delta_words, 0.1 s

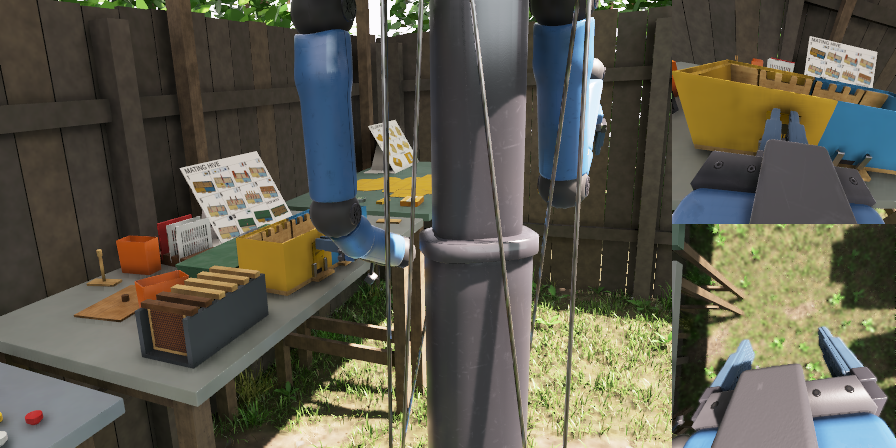R 613 201 1419, 14 85 51, 97 0 -26, 94. L -58 402 1367, -85 0 52, 52 0 85, 13. Base. Camera 505, -1 25 97, 100 6 0

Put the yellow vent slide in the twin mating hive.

L left 1 down 7 away 1 tipaway 0 close 13 B500500500
